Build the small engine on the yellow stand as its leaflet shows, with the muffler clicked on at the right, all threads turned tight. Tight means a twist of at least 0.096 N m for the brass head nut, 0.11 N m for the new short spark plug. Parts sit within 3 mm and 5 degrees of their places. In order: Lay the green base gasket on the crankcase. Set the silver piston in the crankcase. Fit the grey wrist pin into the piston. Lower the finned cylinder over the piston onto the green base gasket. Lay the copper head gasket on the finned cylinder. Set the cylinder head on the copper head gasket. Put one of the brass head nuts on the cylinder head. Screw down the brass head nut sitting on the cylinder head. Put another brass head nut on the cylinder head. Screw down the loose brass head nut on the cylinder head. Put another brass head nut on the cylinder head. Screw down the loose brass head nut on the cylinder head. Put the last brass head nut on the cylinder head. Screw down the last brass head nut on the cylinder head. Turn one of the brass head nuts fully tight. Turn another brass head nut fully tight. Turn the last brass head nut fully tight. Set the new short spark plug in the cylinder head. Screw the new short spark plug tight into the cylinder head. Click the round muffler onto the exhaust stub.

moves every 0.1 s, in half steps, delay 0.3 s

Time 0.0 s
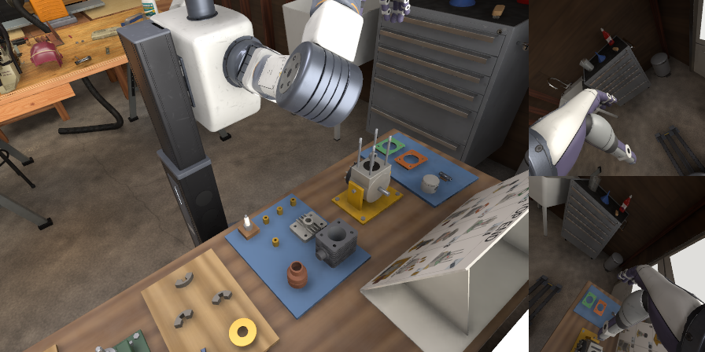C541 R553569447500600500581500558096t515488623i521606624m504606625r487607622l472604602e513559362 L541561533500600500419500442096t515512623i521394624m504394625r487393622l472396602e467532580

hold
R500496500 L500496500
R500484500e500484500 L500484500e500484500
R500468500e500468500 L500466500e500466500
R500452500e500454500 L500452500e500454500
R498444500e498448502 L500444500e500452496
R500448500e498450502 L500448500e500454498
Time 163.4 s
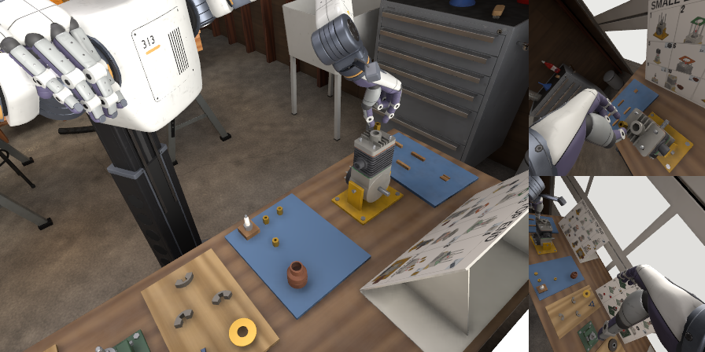C541 R440543341500600500591500458096t515488623i521606624m504606625r487607622l472604602e346533334 L554611413500600500416500445009t515470624i515436625m507457573r490460565l479461557e530541480

L498500502500500500500
hold
hold
hold
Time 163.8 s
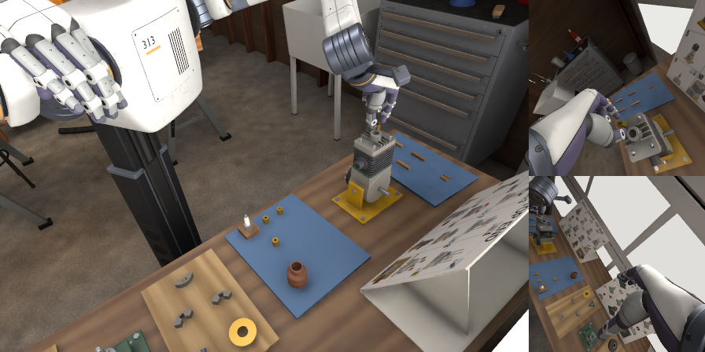C541 R440543342500600500591500458096t515488623i521606624m504606625r487607622l472604602e346534334 L553611414500600500422500437009t515470624i515436625m507457574r490460566l478461559e530541477

L500504500t500498500i500501500
L500504502500502500500t500495500i500504500
L500504500
L500502500500502500500t500495500i501504500
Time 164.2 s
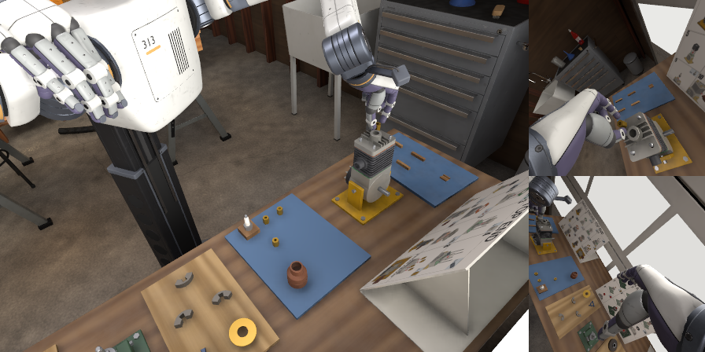C541 R440543341500600500591500458096t515488623i521606624m504606625r487607622l472604602e346534334 L553612413500600500422500437009t515470624i515436625m507457574r490460566l478461559e530541477

L500500498500506500500t500501500i501504500
L500500500500516500500t500497499i500503499
L500500500500550500500t501492497i501508497m500499498r500499498l501500499
L500502500500590500500t501486495i502513495m500500497r500500497l501500497e506484572
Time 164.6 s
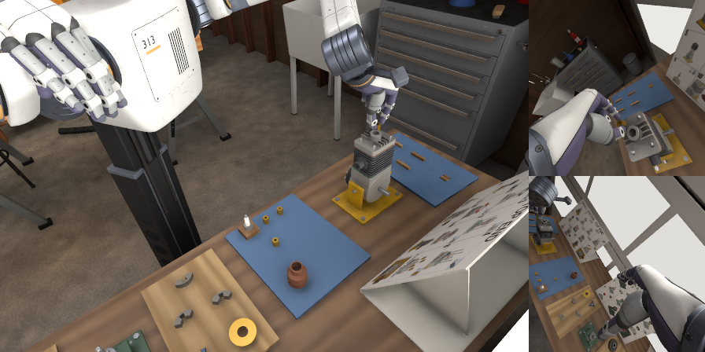C541 R440543342500600500591500458096t515488623i521606624m504606625r487607622l472604602e346534334 L553612413500600500421500438003t515466625i516439626m507457574r490460566l478461559e530542477

L500500500500610500500m500500497r500500497
L500498502500614500500m500500497r500500497l501500497e503496604
L502500500500614502500i502512496m500500497r500500497
L502500500498614502500m500500497r500500497l500499498e495512600
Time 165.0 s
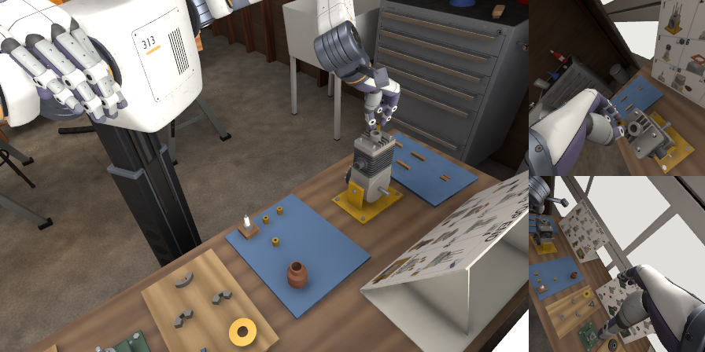C541 R440543341500600500591500458096t515488623i521606624m504606625r487607622l472604602e346534334 L553612413500600501402500478001t515465624i516441625m507456572r490460564l479461557e531540490

L502500500498602500500m500500497r500500497l500500498e492508578
L500500500498590500500e491498554
L502500500500580502500m500500497r500499497l500499498
L502500500500576502500
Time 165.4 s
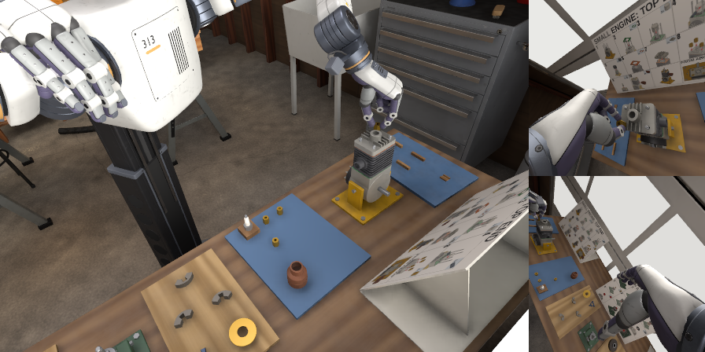C541 R440543342500600500591500458096t515488623i521606624m504606625r487607622l472604602e346534334 L553612413500600501421499562001t515465624i516441625m507456568r490460560l479460554e530541509

L502498498498572500500m500500497l500499498
L502498498498568500500e508556512
L502498498498546500500m500499498r500499499l500499499
hold
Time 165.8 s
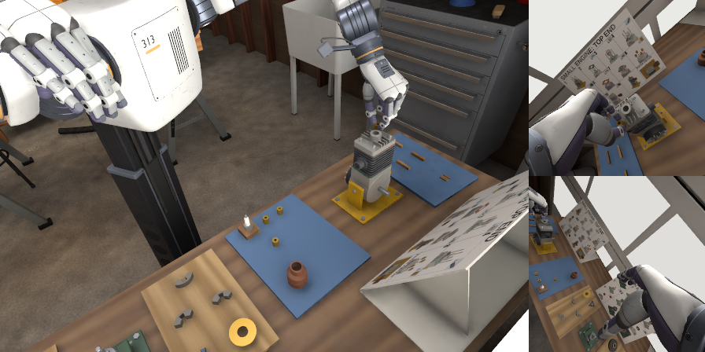C541 R440543341500600500591500458096t515488623i521606624m504606625r487607622l472604602e346534334 L553612413500600501465499594002t515465624i516441625m507456565r490459557l478459552e530544514

hold
Lt501486496r499498499
Lt500489497i501509497r500499499
L502498500500496500500t500496499i500503499r500501500
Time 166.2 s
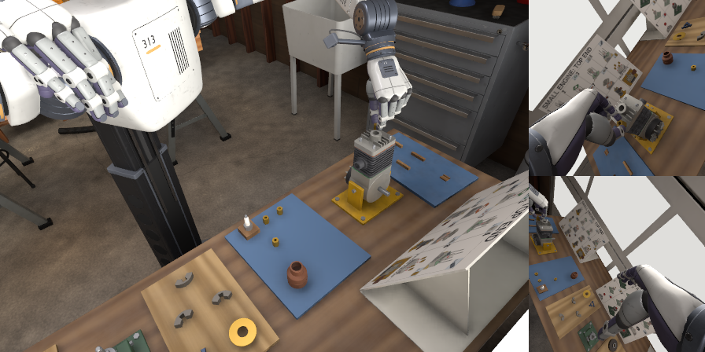C541 R440543342500600500591500458096t515488623i521606624m504606625r487607622l472604602e346534334 L553612413500600500484500599002t516466624i516441625m507455563r490458556l478458551e530550515

L502496500500490500500t500501500i500499500
L500494500502468500500t500502500i500497500
L500494500502444500500i500498500
L498496500502432500500e496468492
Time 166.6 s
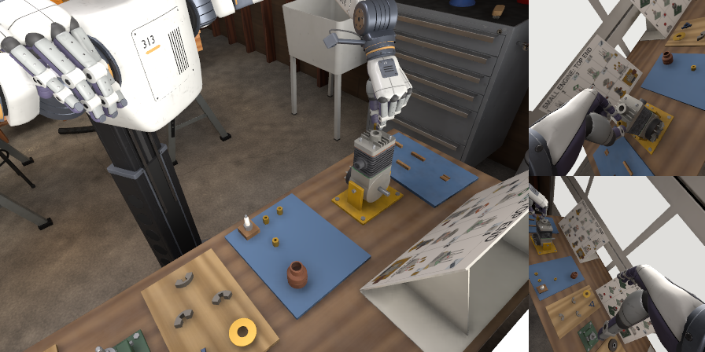C541 R440543342500600500591500458096t515488623i521606624m504606625r487607622l472604602e346533334 L553612413500600500481500598004t516467624i516441625m507455563r490459556l478458551e530549516

L498496500500424500500t500501500i500499500m500501504r500500502l501502502
L500496500500414500500t500502500i500498500r500501506l500501502
L502496498500408500500m499501508r500500505l500502506
L500498496500398500500r500500503l500501504
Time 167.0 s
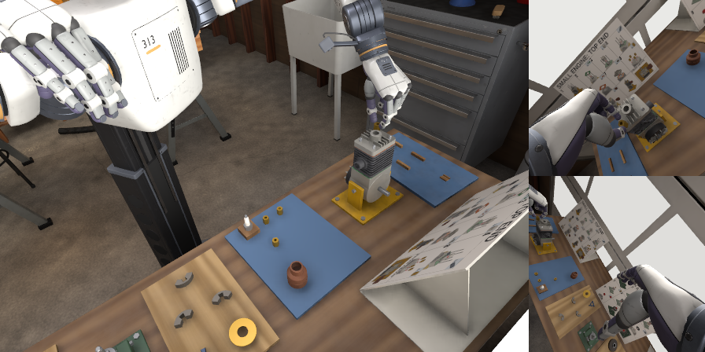C541 R440543342500600500591500458096t515488623i521606624m504606625r487607622l472604602e346534334 L553611414500600501441499581006t516468624i516439625m507456564r490459557l478459551e530543513

L500500498500390500500m500499504r500500502e506486408
L500502498500384498500i499500500m500500502r500500502l501500502
L500502500502384498500m500500502r500500502e497494388
L498506500502382500500m500500502r500500502
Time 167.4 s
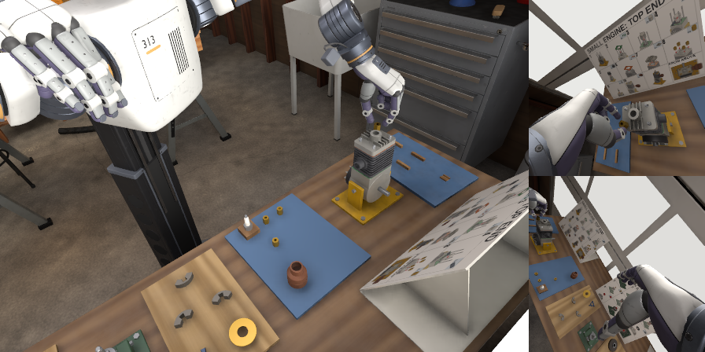C541 R440543342500600500591500458096t515488623i521606624m504606625r487607622l472604602e346533334 L553610413499600500403499523008t515470624i516437625m506457571r490459562l478460556e531541500

L498508500502394502500m500500502r500500502l500500502
L498508500502432502500
hold
hold
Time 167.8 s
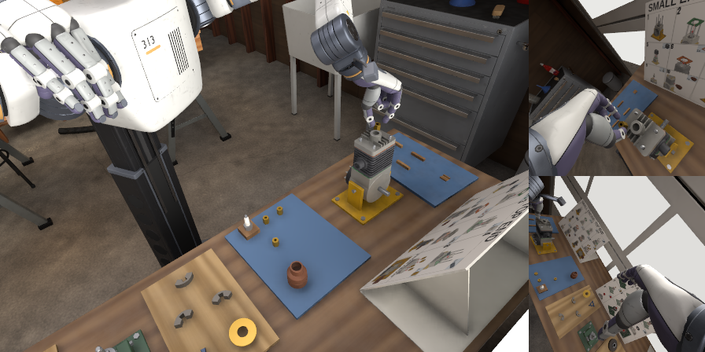C541 R440543341500600500591500458096t515488623i521606624m504606625r487607622l472604602e346533334 L553611413501600499411500454008t515470624i515436625m506457573r490459564l479461558e530542480

L498500502
hold
hold
hold
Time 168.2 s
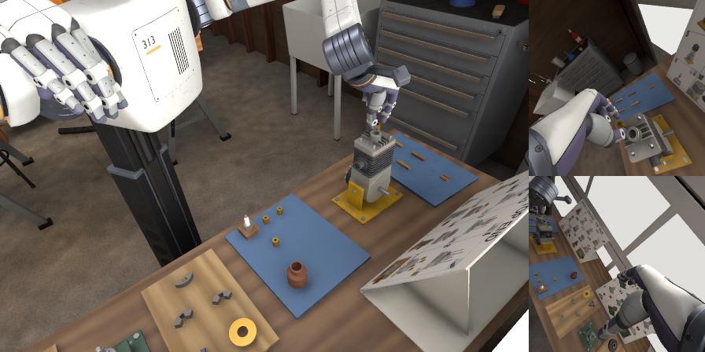C541 R440543342500600500591500458096t515488623i521606624m504606625r487607622l472604602e346534334 L553611413500600500422500437008t515470624i515436625m506457574r490459566l478461560e530543478

L500500498
L498500500500498500500
L498500500
hold
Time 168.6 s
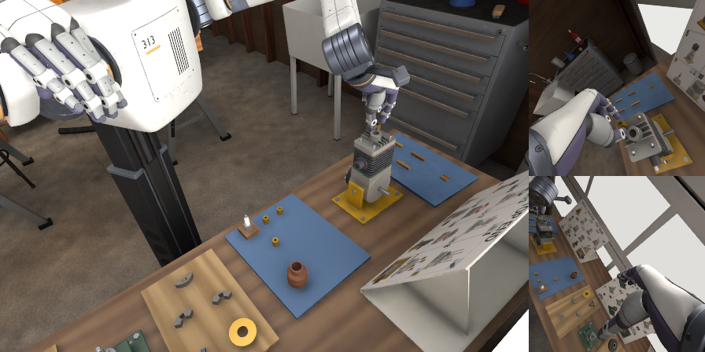C541 R440543341500600500591500458096t515488623i521606624m504606625r487607622l472604602e346534334 L553612413500600500422500437008t515470624i515436625m506457574r490459566l478461560e530543477

Lt500499500i500499500
L500502500500502500500t499496500i500503500
L500504500
L500504500500502500500t500496500
L500502500500502500500t500496500
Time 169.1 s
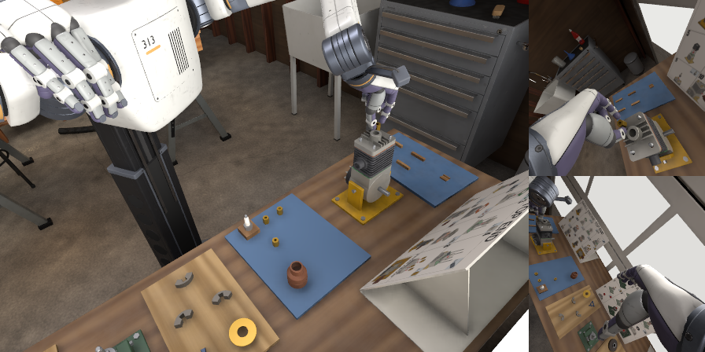C541 R440543341500600500591500458096t515488623i521606624m504606625r487607622l472604602e346534334 L553612413500600500423500437008t515469624i515436625m506457574r490459566l478461560e530544477

L500500500500506500500t500498500i500499500
L500500500500508500500t501496499i501505499m500500499
L502500500500534500500t501491497i502510497m500500497r500500497l500500498e501486526
L502502500500576500500t501488495i502514495l501500497
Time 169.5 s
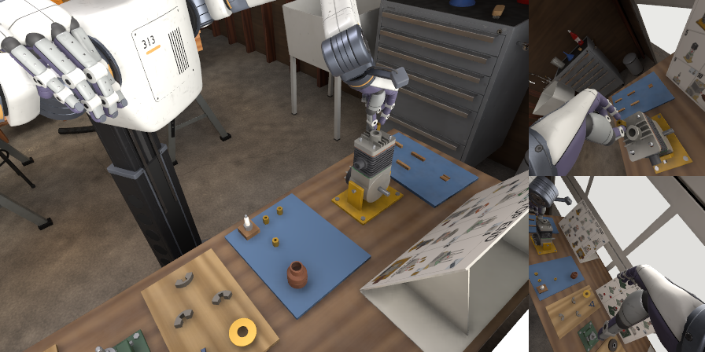C541 R440543341500600500591500458096t515488623i521606624m504606625r487607622l472604602e346534334 L553612413500600500421500439003t515465625i515438625m506457574r490459566l478461560e530544478

L502500502500604500500m500500497r500500497e506482586
L500500502498612502500t502487496m500500497r500500497l501499498
L500500500498614502500i502512497m500500497l501500498e501504606
L500500500500616500500m500500497r500500497l500500498
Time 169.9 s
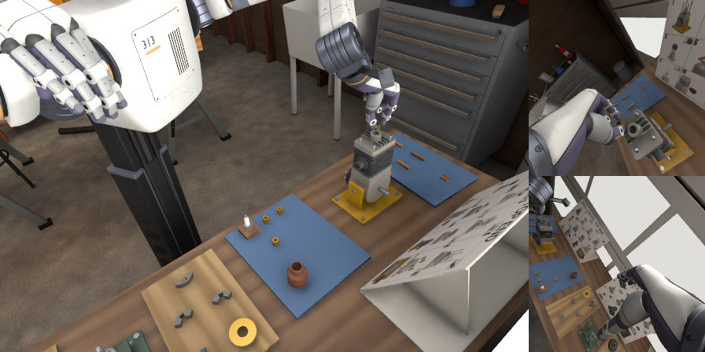C541 R440543341500600500591500458096t515488623i521606624m504606625r487607622l472604602e346534334 L553612413500600501404500470001t514464624i516440624m507457571r490459563l479461557e531541488

L502500500500608500500m500500497l500500498e492508586
L502500500498596500500m500500497r500499497l500500498e490502560
L502500500498588502500
L502502498498582502500m500500497r499499498l500499498
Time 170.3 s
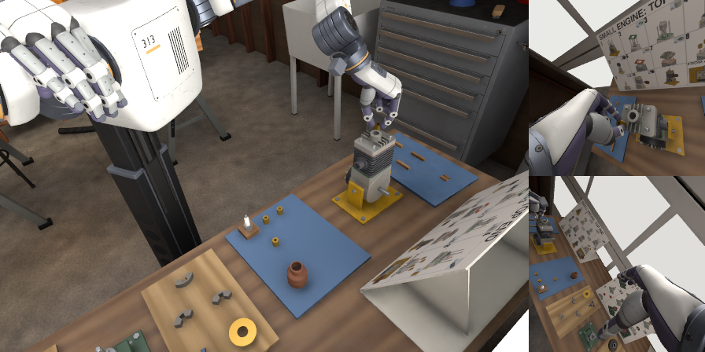C541 R440543342500600500591500458096t515488623i521606624m504606625r487607622l472604602e346534334 L553612413500600501413499549001t515465624i516441625m507456568r490459560l479460555e531542507

L502502498498576502500
L502500498498572500500
L502500498498552500500t502485495m500499499r500499499l500499499
hold
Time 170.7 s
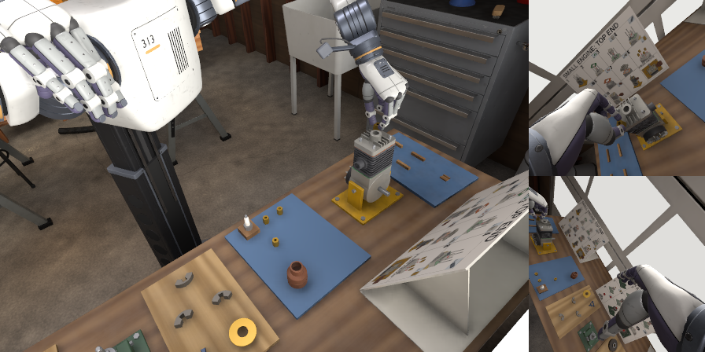C541 R440543342500600500591500458096t515488623i521606624m504606625r487607622l472604602e346534334 L553612413500600501456499590002t515465624i516441625m507456564r490458557l479460552e530545515

hold
hold
L502500498502496500500t500491497i501507497
L502498500502488500500t500498499i500502499
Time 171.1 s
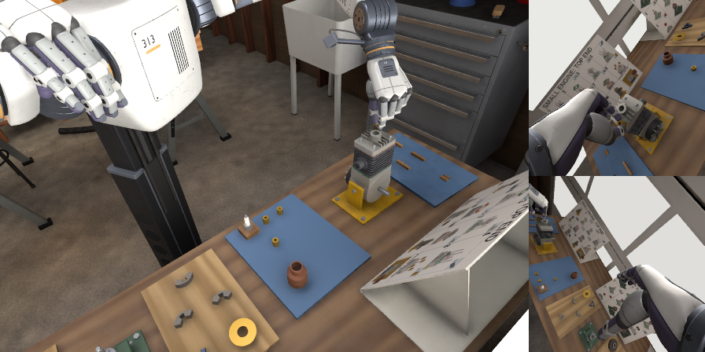C541 R440543342500600500591500458096t515488623i521606624m504606625r487607622l472604602e346533334 L553612413500600500484500599002t516465624i516441625m507455563r490458556l478458551e530549515

L500496500502466500500t500501500i500498500
L500494500500442500500t500503500i500496500
L498494498500430500500t500503500e496470490
L498494498502422500500
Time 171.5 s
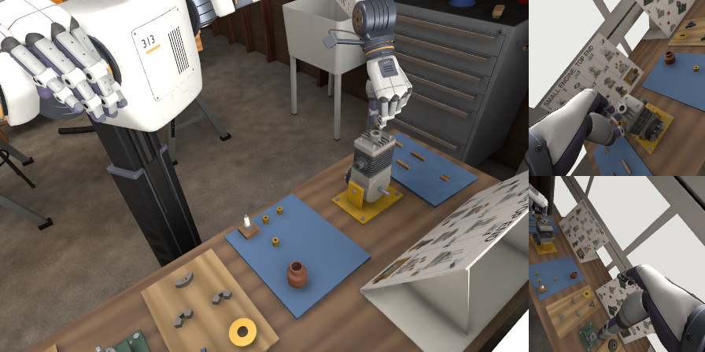C541 R440543341500600500591500458096t515488623i521606624m504606625r487607622l472604602e346533334 L553612413500600500469499595005t516467624i516440625m507455563r490458556l478458551e530547515

L500496498502414500500t500502500m500501504r500500503l501502502
L502496498500408498500i499499500m500502507r500501504l501502503
L502500498500398498500m500501507r500503504l500502505
L500500500500388500500m499500505r500501505l500501504e506488408
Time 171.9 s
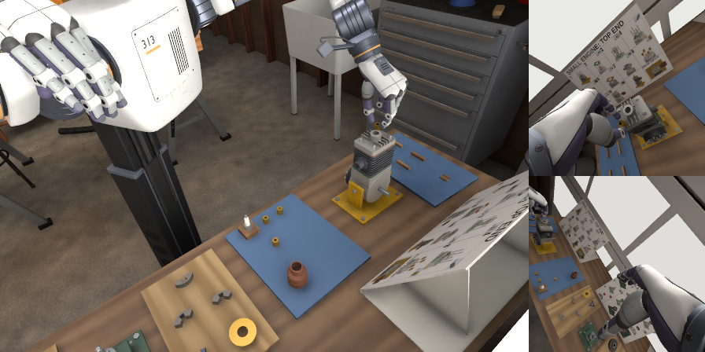C541 R440543342500600500591500458096t515488623i521606624m504606625r487607622l472604602e346534334 L553611413499600501428499569008t516470624i516437625m507456564r490458557l478459552e530542511

L500502500500382500500m499499504r500501504e501486392
L500504500502382500500m500500502r500500504l501500502
L498506500502382500500m500500502r500500502
L498508500502396500500m500500502r500500502l500500502e492518408
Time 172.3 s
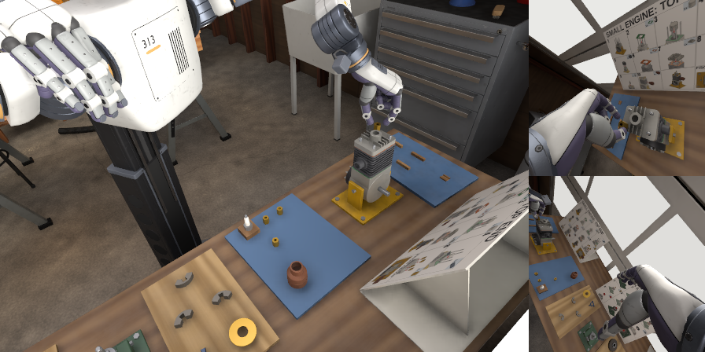C541 R440543342500600500591500458096t515488623i521606624m504606625r487607622l472604602e346533334 L553610413500600499400500501009t515470624i515436625m506457571r490460563l478461557e531539494

L498506500502438502500
L498502500502478502500
hold
hold
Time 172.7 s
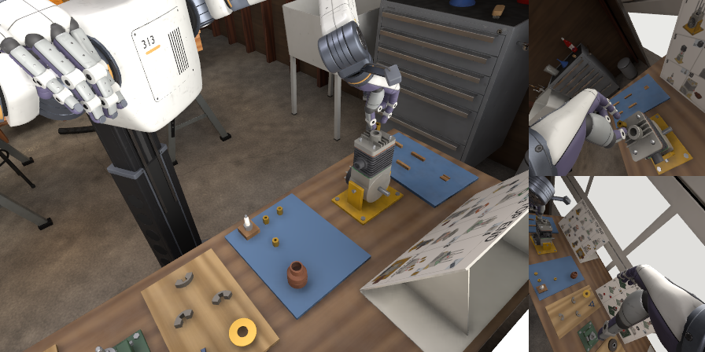C541 R440543341500600500591500458096t515488623i521606624m504606625r487607622l472604602e346533334 L553611413500600500422500438009t515470624i515436625m506457574r490460566l478461559e530542478

hold
L500504500t500498500
L500506500t499495500i500503500
L500504500500502500500
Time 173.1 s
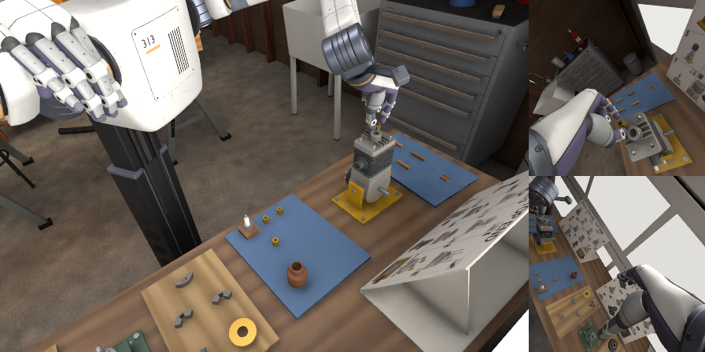C541 R440543342500600500591500458096t515488623i521606624m504606625r487607622l472604602e346534334 L553611413500600500422500437009t515470624i515436625m506457574r490460566l478461559e530542477

Lt500495500i501503500
L500500500500506500500t500495500i500504500
L500500500500516500500t500499500i500499500
L500502500500552500500t501495498i501505498m500500499r500500499
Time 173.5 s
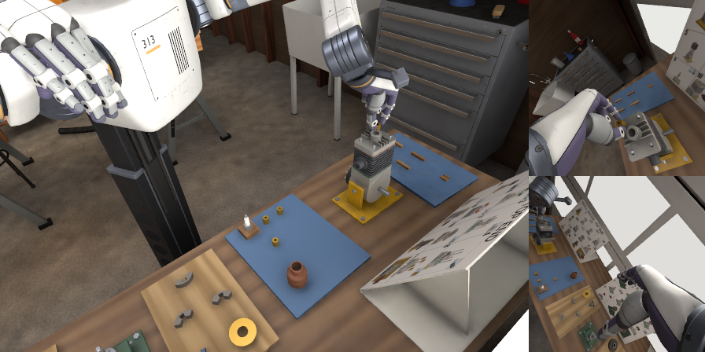C541 R440543342500600500591500458096t515488623i521606624m504606625r487607622l472604602e346534334 L553612413500600500421500438003t515466625i516438625m506457574r490460566l478461559e530542477

L500502502500588500500t501489496i502511496m500500497r500500497l501499498e506484572
L500500504500610500500t501487495i502514495
L500498504500616500500i501512496m500500497r500500497l501499497
L502498504498616502500t499487496m500500497r500500497e499506608
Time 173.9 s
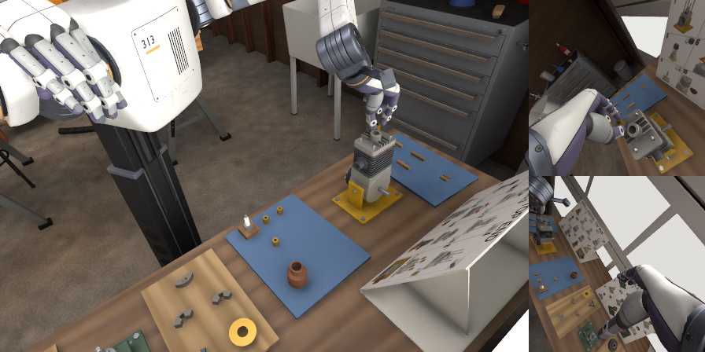C541 R440543341500600500591500458096t515488623i521606624m504606625r487607622l472604602e346534334 L553612413500600501403500477000t516464624i516440624m506457572r490460564l479461558e531541485

L502500502498614502500t499488496m500500497r500500497l500500498
L504498502498602500500m500500497r500500497l500500498e492506578
L504500502498590500500i502510497m500500497r500500497l500500498e491500556
L504500502498582500500
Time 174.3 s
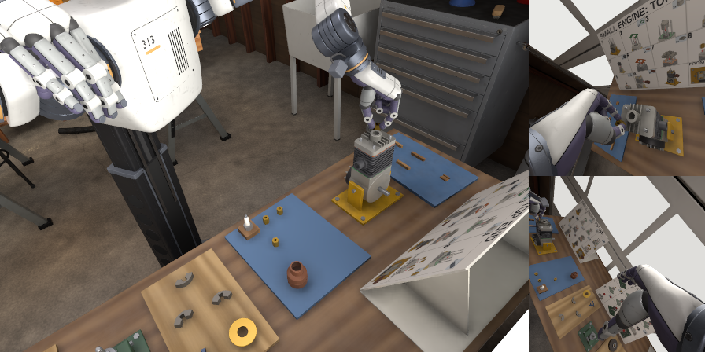C541 R440543341500600500591500458096t515488623i521606624m504606625r487607622l472604602e346534334 L553612413499600501411499546000t517464624i516441624m506456569r490460561l479460555e531541505

L506500502498576500500t498487496m500500497r500499498l500499498
L506498500498572500500
L506498498498566500500
L506498498498544502500t498487495m500499498r499499499l500499498
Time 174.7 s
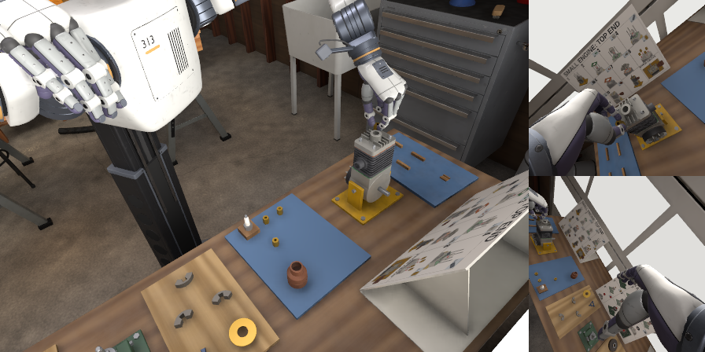C541 R440543341500600500591500458096t515488623i521606624m504606625r487607622l472604602e346534334 L552612413500600501459499591000t517464624i517441625m507456565r490459558l478459553e529543514

L506498498498520502500
hold
Lr500498499
L506498498500498500500t498489496i500508497r500499499
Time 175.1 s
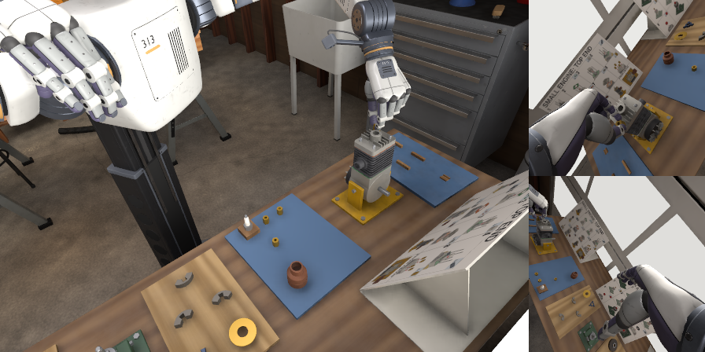C541 R440543342500600500591500458096t515488623i521606624m504606625r487607622l472604602e346534334 L552612413500600500485500599001t517464624i517442625m507455563r490459557l478458551e530549515

L506498498500494500500t499496499i500503499
L506496498500488500500t500501500i500499500r500501501
L506494498500468500500t500503500i500497500
L504494500500444500500e496472494
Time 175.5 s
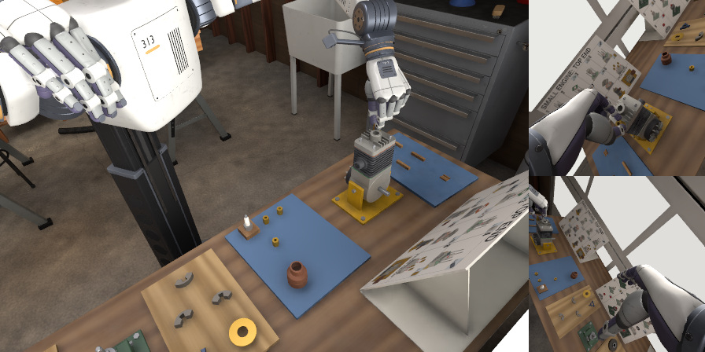C541 R440543342500600500591500458096t515488623i521606624m504606625r487607622l472604602e346534334 L552612413500600500484500599002t517465624i516441625m507455563r490457556l478458550e530549515

Re496496506 L500494500502430500500i500499500
L498494500502422500500i501501500
L500494498500416500500t499502500i500500501m500500502r500500502l500500502
L502496496500408500500i499499500m500501507r500500504l500501503
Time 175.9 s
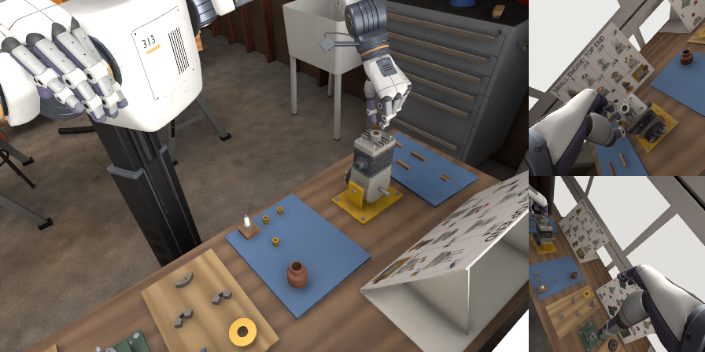C541 R440543342500600500591500458096t515488623i521606624m504606625r487607622l472604602e346533334 L553612414500600501453499588006t517468624i516438625m507455563r490458557l478458550e529543514

L502498498500398500500t499502500i499498500m500501508r500501503l501502506
L500500498500390498500t499501500r500501506l500501503e506488410
L500502498500384498500m500500505r500501505l501502503e501486392
L500504498502384500500m500500502r500500504l501501503
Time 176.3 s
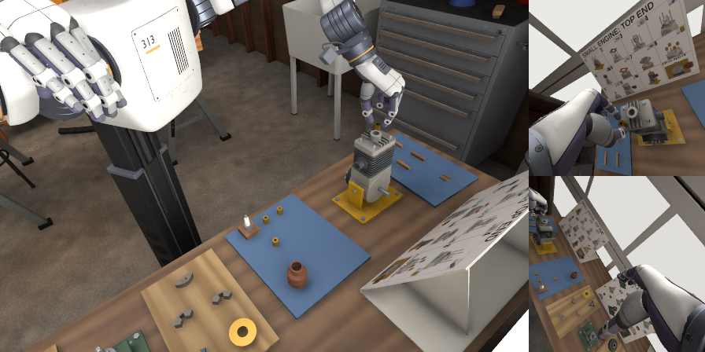C541 R440543342500600500591500458096t515488623i521606624m504606625r487607622l472604602e346533334 L553610413499600500405499533008t516470624i516437625m507457570r490459560l478460555e530540505

L500506500502382500500m499500502r500500502l501501503
L498508500502392502500e492520408
L498506500502432502500m500500501l500500501
Ll500500501
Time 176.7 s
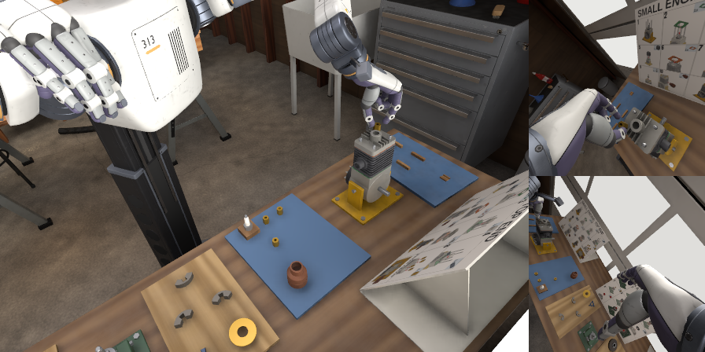C541 R440543341500600500591500458096t515488623i521606624m504606625r487607622l472604602e346533334 L553611413501600500411500454008t515470624i516437625m506457573r490460566l479461559e530540484

L498502504500496500500
hold
hold
L502502498t500496500i500503500
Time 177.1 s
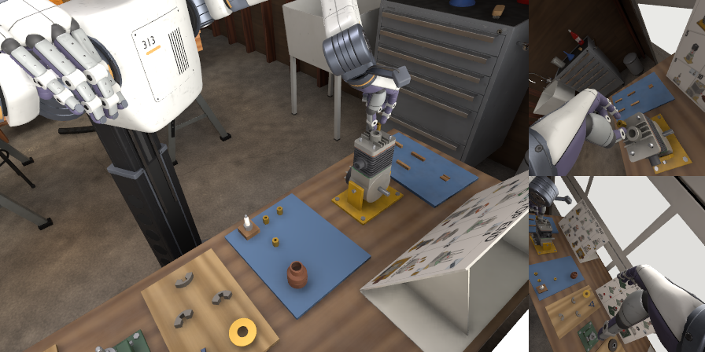C541 R440543341500600500591500458096t515488623i521606624m504606625r487607622l472604602e346533334 L553612413500600500422500437008t515470624i516437625m506457574r490460566l479461559e530541477

L502504498500502500500
L500504498t500496500i500503500
L498502500500504500500t500501500i500504500
L498500500500506500500t500497499i500503499
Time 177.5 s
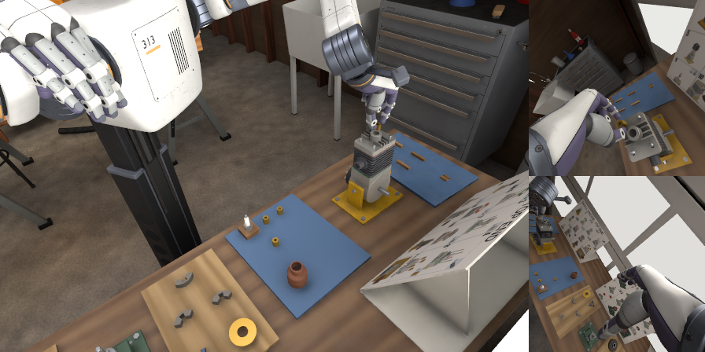C541 R440543341500600500591500458096t515488623i521606624m504606625r487607622l472604602e346533334 L553612413500600500422500437005t515468624i516438625m507457574r490460566l479461560e530542477

L500500500500516500500t500494498i501505498m500500497r500500497l500500498
L500502500500550502500t500493498i501506498l501500497
L500500500500588502500m500500497r500500497e506482572
L500500502500610500500t501494498i501506498m500500497r500500497l501499497
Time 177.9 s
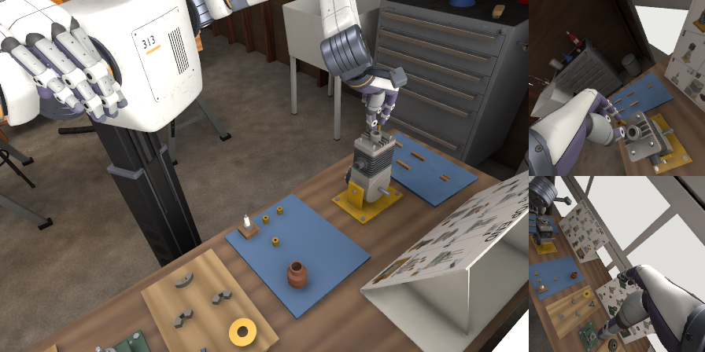C541 R440543341500600500591500458096t515488623i521606624m504606625r487607622l472604602e346533334 L553612413500600500417500445003t515466624i516440625m507457572r490460564l479461558e530541478

L500500504500614500500t500492498i501507498m500500497r500500497
L500500504498616500500t500491497i501508497m500500497r500500497l500500498e499506606
L502500502498612500500t499490497i501510497m500500497r500500497l500500498
L502498500498602500500t499489496i502511496m500500497l500500498e492506578
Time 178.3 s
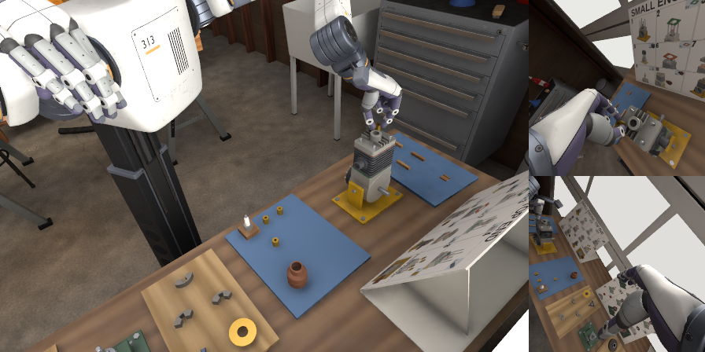C541 R440543341500600500591500458096t515488623i521606624m504606625r487607622l472604602e346533334 L553612413499600501400499508002t517465624i516441625m507456569r490460561l479460555e531540495

L502500500498590500500t499488496m500500497r500499498l500499498e491500554
L502500500498582500500i502511496m500500497r500499498
L504498500498576500500m500499498l500499499
L504498500498572502500
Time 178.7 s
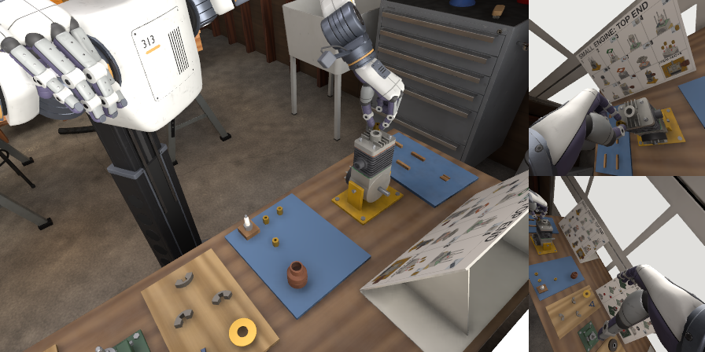C541 R440543342500600500591500458096t515488623i521606624m504606625r487607622l472604602e346533334 L553613413500600501437499577001t517465624i516441625m507456565r490459558l479460552e530540510

L504498498498566502500t498488496m500499499r499499499l500499499e508554512
L504498498498546500500
L504498498498520500500
Lr500498499
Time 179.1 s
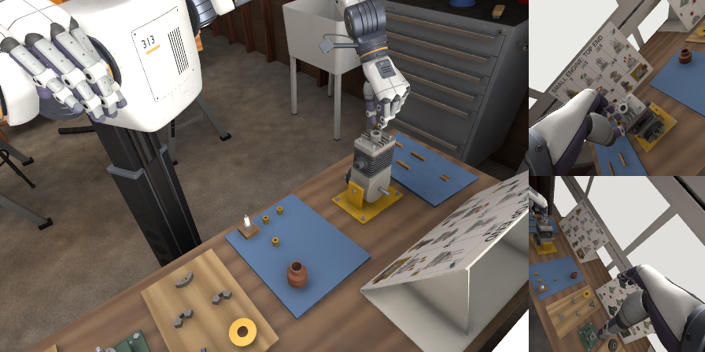C541 R440543342500600500591500458096t515488623i521606624m504606625r487607622l472604602e346533334 L553613413500600501480499598002t517465624i516441624m507455563r490458556l478459551e530547515

hold
Lt498490497i501509497r500499500
L504498498500496500500t499496499i500503499r500501500
L504496500500488500500t500501500i500499500
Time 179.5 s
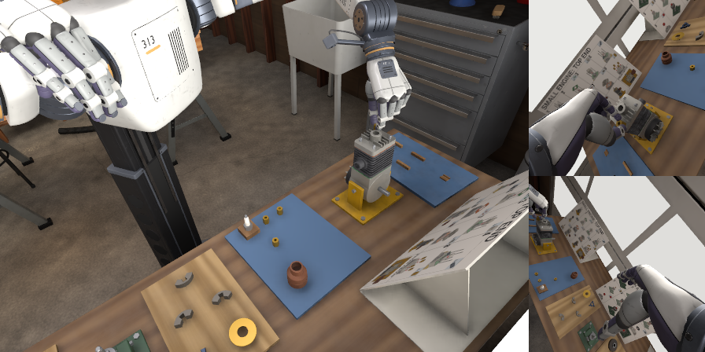C541 R440543342500600500591500458096t515488623i521606624m504606625r487607622l472604602e346533334 L553612413500600500485500599002t517465624i516441624m507455563r490457556l478458551e530550515

L504494500500466500500t500502500i500498500
L502492500500444502500e496474498
L498494498502430502500e498476490
L498496498502424500500m500500501r500500501l500500501
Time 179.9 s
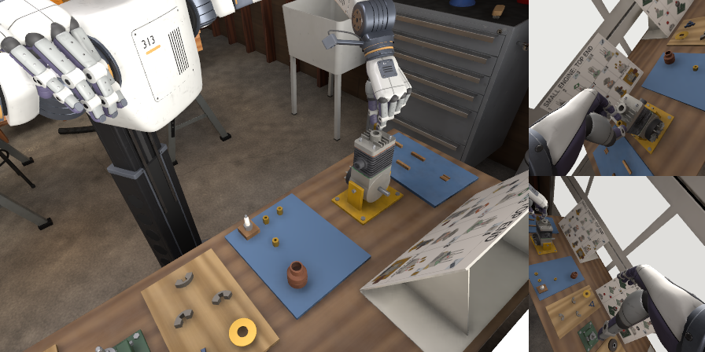C541 R440543341500600500591500458096t515488623i521606624m504606625r487607622l472604602e346533334 L553612413500600500469500595005t517468624i516439625m507455563r490458556l478458551e530547516

L500496498500416498500t500501500i500499500m500500502r500501504
L500496498500408498500t499502500i500498500m500501507l501502505
L500498498500398500500i499498501m500501504r500501507l500501504e506478424
L500500498500388500500m500502505r500501505l500501502
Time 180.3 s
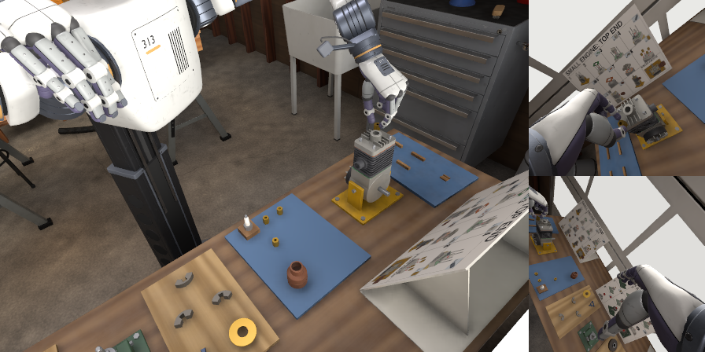C541 R440543342500600500591500458096t515488623i521606624m504606625r487607622l472604602e346533334 L553611414500600501429499571006t517468624i516439624m507455564r490458557l478458552e530543512

L502500498500382498500t499501500m499501504r500501505l501502503
L500502498502382500500m499501504r500500502l501501503e499500392
L500506500502382500500r500500502l501500504
L498508500502394500500m500500502l500500502
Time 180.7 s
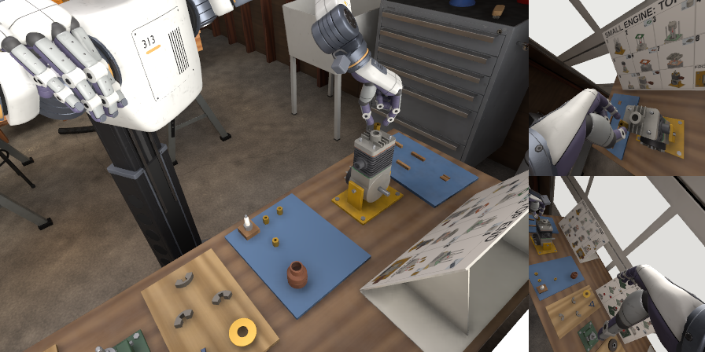C541 R440543342500600500591500458096t515488623i521606624m504606625r487607622l472604602e346533334 L553611413500600500400500503008t516470624i515436626m507457570r490460564l478461556e531540495

L496508500502432502500m500499502l500500501e494514442
hold
L500500502
L500500502500500500500
